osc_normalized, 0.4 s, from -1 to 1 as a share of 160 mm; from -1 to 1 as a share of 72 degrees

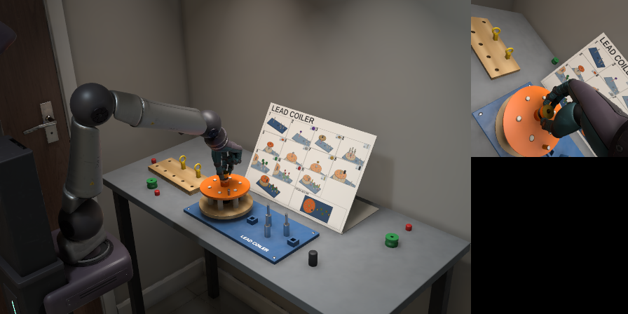R 511 -59 939, -1 -1 -100, 92 40 -2, 22, tips 14 28 124, 24 65 125, 6 65 125, -10 41 59, -21 40 53. Base. Camera -463 -1225 1733, 59 68 -44, 74 -68 -5

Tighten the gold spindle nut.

[-0.001, 0.001, 0.002, -0.002, 0.000, -0.370, 0.85, 0.000, 0.000, 0.000, 0.000, 0.000, 0.000, 0.000, 0.000, 0.000, 0.001, 0.003, -0.006, -0.004, 0.010, -0.017, 0.000, 0.000, 0.000]
